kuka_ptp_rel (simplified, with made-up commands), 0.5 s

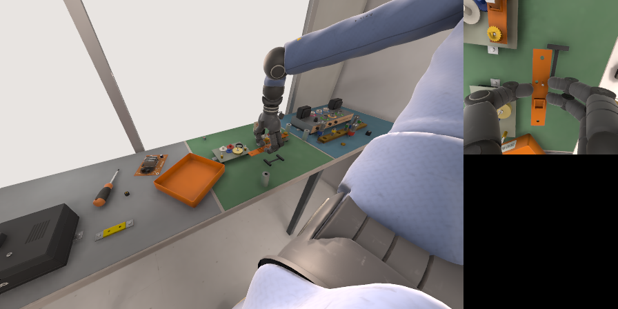R joints 3 124 -7 129 -67 23 -41, 473 -574 69, -1 -2 -100, -99 16 1, 22, tips 0 -24 158, 15 21 160, -15 21 160. Torso joints 507. Base. Head -40 37. Camera 119 -65 487, 61 -51 -60, -65 -76 0

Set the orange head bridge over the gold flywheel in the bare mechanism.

PTP_REL {A1 -16.29, A2 4.97, A3 15.26, A4 -3.77, A5 4.32, A6 2.19, A7 10.12}
GRIP(7.5)
